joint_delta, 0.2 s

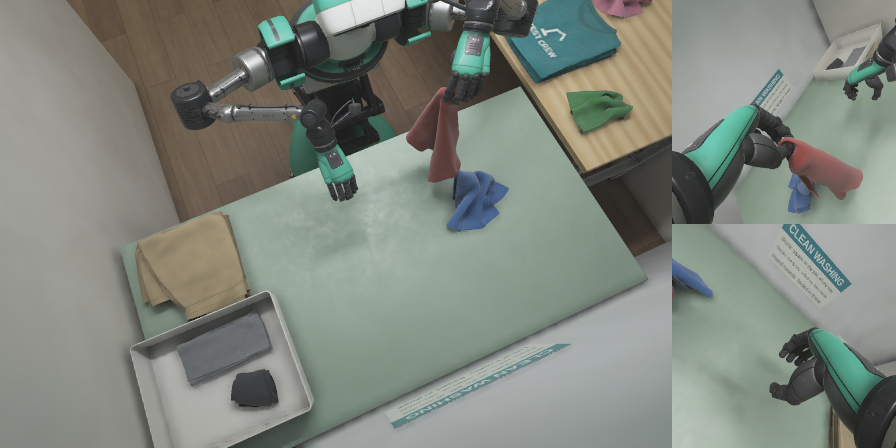R joints 140 66 -99 125 80 -75 55, 518 -186 200, 9 1 -100, 99 10 9, 43, tips 15 18 124, 21 76 125, 4 76 125, -13 77 122, -28 79 109. L joints 124 43 -51 102 90 -92 30, 490 93 405, 20 -14 -97, -81 54 -25, 0, tips 17 -43 123, 24 -57 126, 5 -55 125, -13 -50 121, -28 -52 110. Torso joints 136. Base. Camera 901 -347 1206, -27 9 -96, 38 92 -2

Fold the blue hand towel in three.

R499501499500499501500500t500501500i500500500m500500500r500500500l500500500 L500500499500499500500500t503471484i496519492m500509496r500500500l500500500 B452482500
